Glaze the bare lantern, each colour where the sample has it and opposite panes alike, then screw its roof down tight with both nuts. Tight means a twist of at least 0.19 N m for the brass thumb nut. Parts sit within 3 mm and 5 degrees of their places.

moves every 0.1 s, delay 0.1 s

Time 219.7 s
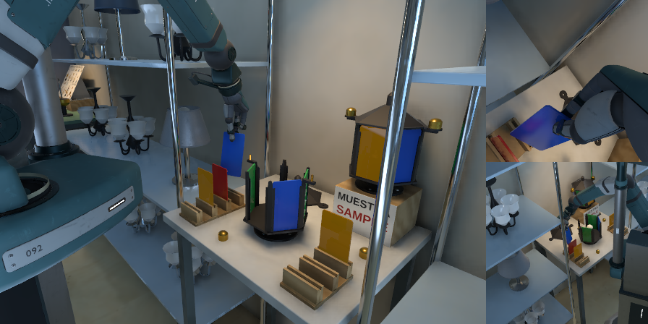C519 R494549467491598485554517583000t514540624i516553626m506544564e445446386

R531466494479474501500
R535480492477470503500
R534491492479470505500
R530498492483474506500
R520508494489482505500
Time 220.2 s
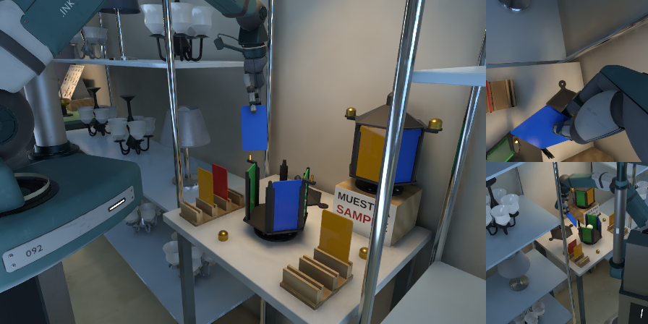C519 R509532462503587452513548587000t514540624i516553626m506545563e455455393

R512514496494489503500
R505511498
R501504499
R500500499500500500500
Rt504511497i502490496
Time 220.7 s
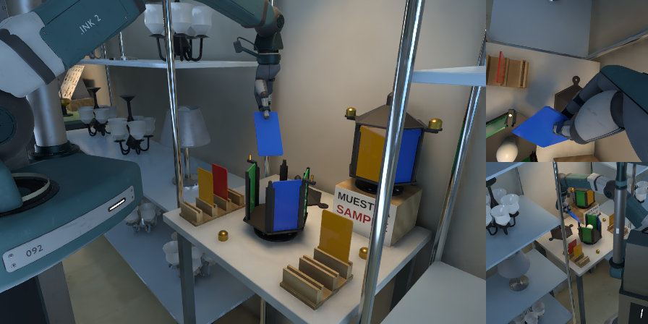C519 R515536460509582444494557582000t514540624i516553626m506545563e461464398

R500500500
hold
hold
R499503498502502499500
R499508496503503498500
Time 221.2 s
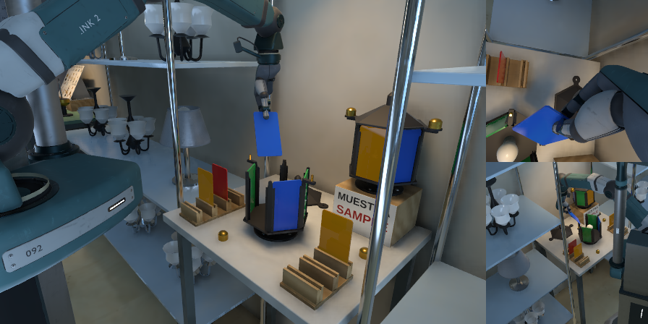C519 R515536460509582443494557582000t515541625i517554626m506545563e461464398

R499512496503502498500
R500514499
R500510500
hold
hold
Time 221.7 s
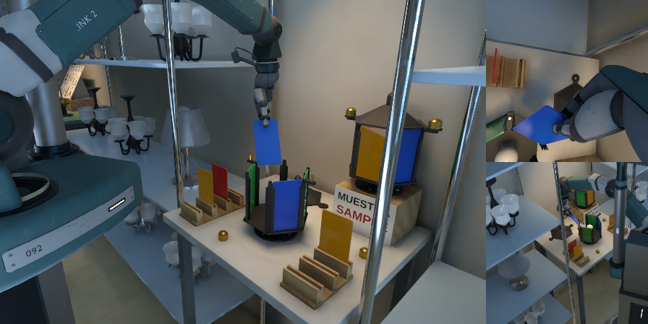C519 R515541459509584446498554584000t515541625i517554626m506545563e460462396

hold
hold
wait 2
R500504500
R501508500
R501506499
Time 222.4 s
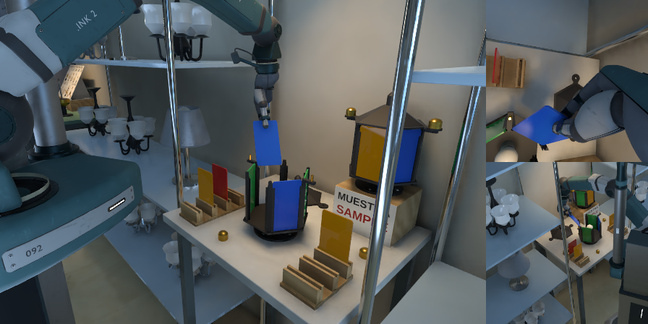C519 R515542459509584446498554584000t515541625i517554626m506545563e460462396

hold
R500500499
hold
R500500498
R502498490t504508497i501491497
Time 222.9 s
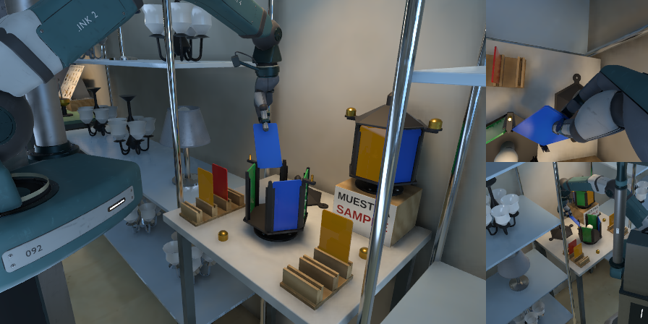C519 R515544459509584446498554584000t515541625i517553626m506545563e461462396

R503496481t504507498i501492498m500500501
R504498475t503507498i500493498
R505504474499500500500t503507498m500499502
R504514478i500496499m500499502
R503524483
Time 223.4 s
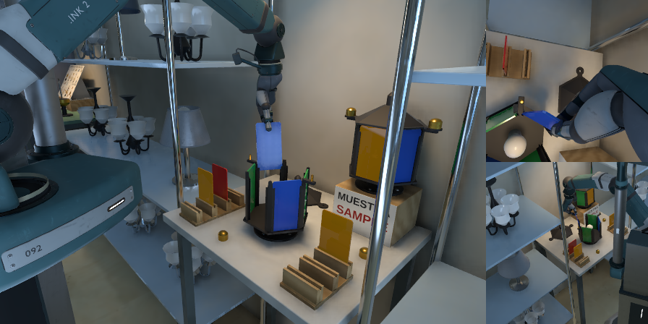C519 R517542450510584446498554584000t515536626i517551625m506545564e460457391

R503532491m500500502
R501539496
R501538498
R501532498t503510497m500500501
R500524499
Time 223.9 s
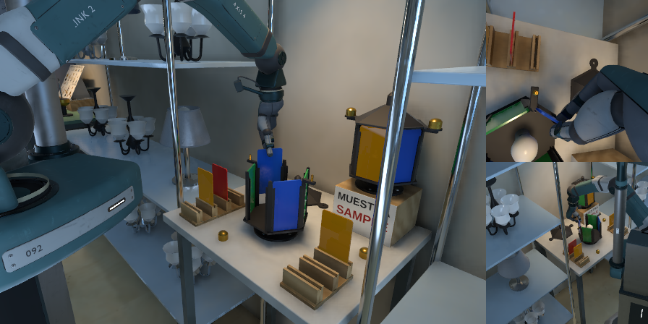C519 R518559446510583446498555584000t515535626i516554626m506544567e463460392

R501516499
R501509499
hold
hold
R500500499t502509498i500497499
